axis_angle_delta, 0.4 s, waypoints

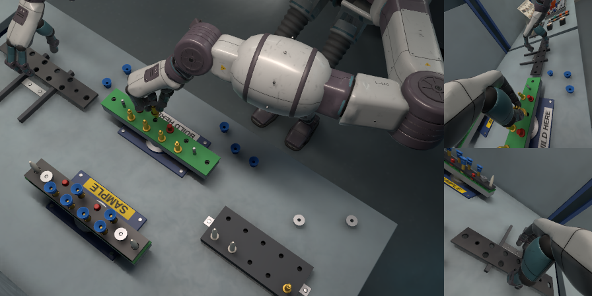R 790 -416 78, 0 0 -100, 100 5 0, 71, tips 22 12 154, 30 104 155, 6 104 155. L 730 -50 133, 2 1 -100, -70 71 0, 0, tips 21 -45 153, 24 -72 155, 9 -56 78. Base. Camera 1088 429 1058, -36 -27 -89, -63 78 2

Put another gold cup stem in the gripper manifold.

right position: 0.0 0.0 0.0; gripper: 7.1; thumb: 0.0 0.0 0.0; index: 0.0 0.0 0.0; middle: 0.0 0.0 0.0
left position: 0.0 -0.2 -0.6; rotation: -0.90 -0.42 -0.14 0.3; thumb: 0.3 -1.4 -0.4; index: 0.2 1.4 -0.5; middle: 0.0 0.0 0.0
base: 0.0 0.0 0.0
